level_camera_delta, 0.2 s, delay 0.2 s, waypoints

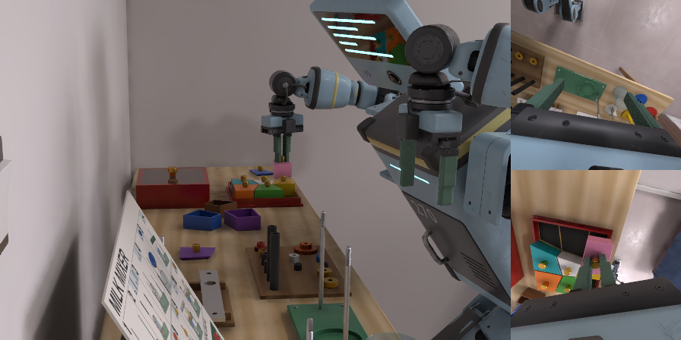R 77 438 2122, 0 100 0, 87 0 50, 15. L 259 278 1137, 0 100 0, 27 0 -96, 110. Base. Camera 537, 0 22 98, 100 -1 0

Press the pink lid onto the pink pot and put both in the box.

R500516500500500500486 L500500500 B500500500
